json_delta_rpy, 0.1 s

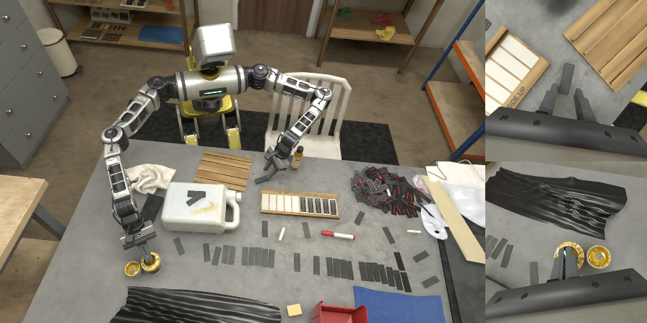R 691 -352 794, 59 14 -80, 23 -97 0, 1. L 412 184 755, 5 -34 -94, -99 -14 0, 33. Base. Camera 1090 -158 1848, -56 18 -81, 25 97 4

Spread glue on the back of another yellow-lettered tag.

{"right": {"position": {"x": 0.0, "y": 0.0, "z": 1.3}, "grip": 0.00}}
